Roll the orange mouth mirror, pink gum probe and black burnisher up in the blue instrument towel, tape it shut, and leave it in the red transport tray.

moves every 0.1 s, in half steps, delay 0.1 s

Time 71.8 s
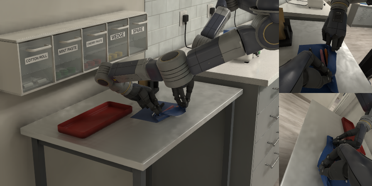C519 R537642633505600498421503439000t515539626i523546624m508550627r490541558l479540552e589552709 L511643617560574470459496409000t514462626i523452625m508451626r490457556l478458551e523588560

Rl500501499e500494500
Rr499501499
Rr499501499l500501499
Rr500502499
R500496506496496495500
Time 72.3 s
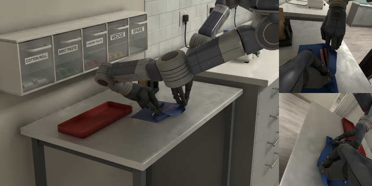C519 R537641633507600497421504438000t515539626i523546624m508550627r490542556l478542551e589548708 L511643617560574470459496409000t514462626i523452625m508451626r490457556l478458551e523588560

R493490514491492489500e517530520
R487486519487488485500e526564531
R488490520484486482500e525580526
R487492522482484481500e517578514
R486496520482484481500e506568500
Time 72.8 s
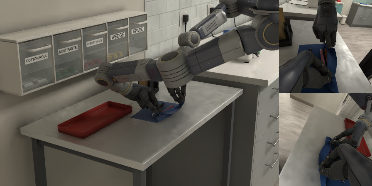C519 R534638637520597488428506431000t515539626i523546624m508550627r490544556l478542551e594559713 L511643617560574470459496409000t514462626i523452625m508451626r490457556l478458551e523588560

R483500520483484480500e491556486
R483506517483484480500e479550476
R484510519484484482500
R484512519484484482500m498492496
R484514519484484482500
